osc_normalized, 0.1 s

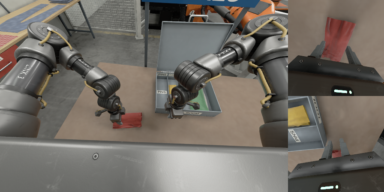R 331 -131 974, 0 5 -100, -100 -8 0, 24. L 326 154 900, 0 -5 -100, 99 10 0, 67. Base. Head 2 58. Camera 119 2 1492, 53 2 -85, 4 -100 0

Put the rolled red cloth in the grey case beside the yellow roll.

[0.017, -0.056, 0.029, -0.007, 0.001, 0.019, 0.56, 0.020, -0.014, -0.008, 0.005, 0.000, -0.001, -0.29, 0.000, 0.000, 0.000, 0.000, 0.000]
